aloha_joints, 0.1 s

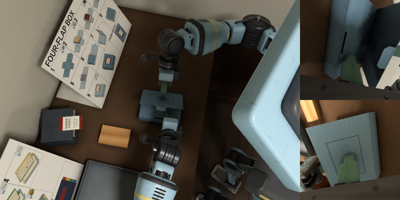R joints 99 23 -70 82 100 -83 28, 518 -19 76, -25 49 -83, 38 -74 -55, 0. L joints 80 44 -74 124 46 -41 108, 458 19 44, 37 -73 -58, 27 -51 82, 0. Torso joints 380. Base. Camera 361 326 943, 20 -32 -93, -82 -58 3
[1.395, 0.762, -1.292, 2.157, 0.810, -0.720, 1.880, 0.00, 1.730, 0.395, -1.224, 1.430, 1.741, -1.444, 0.483, 0.00, 0.380, 0.000, 0.000, 0.000]

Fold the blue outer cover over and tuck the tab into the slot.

[1.394, 0.754, -1.301, 2.144, 0.812, -0.729, 1.878, 0.00, 1.726, 0.382, -1.233, 1.435, 1.724, -1.435, 0.498, 0.00, 0.380, 0.000, 0.000, 0.000]
